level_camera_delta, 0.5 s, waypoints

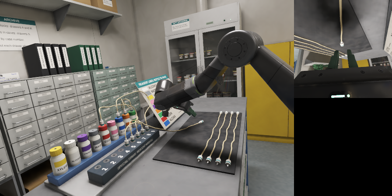R 197 279 873, 60 70 38, -52 -2 85, 23. Base. Camera 356, -2 19 98, 99 13 0

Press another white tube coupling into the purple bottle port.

R506508506501496494500 B500500500
